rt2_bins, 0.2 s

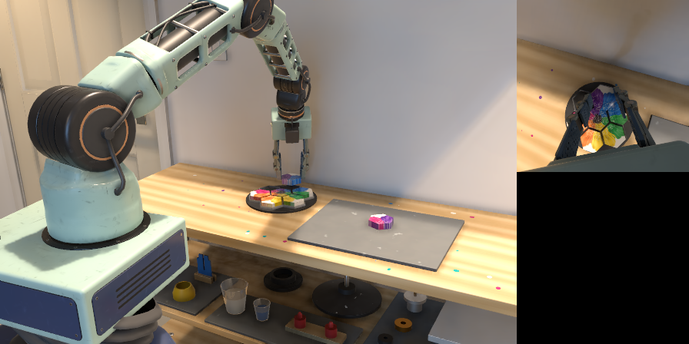R 751 -8 66, 34 16 -93, 42 -91 0, 48. Camera -521 -522 531, 85 41 -32, 42 -91 -5

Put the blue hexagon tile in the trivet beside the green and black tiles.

0 128 128 126 128 129 130 182
